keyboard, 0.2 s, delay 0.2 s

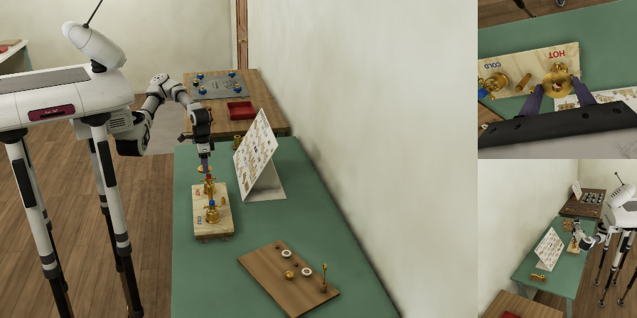R -165 855 1547, 1 100 2, -19 -1 98, 57. Base. Camera 1027, -1 47 88, 100 3 0

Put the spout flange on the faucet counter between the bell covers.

> d9 f5 s33 q7 x11
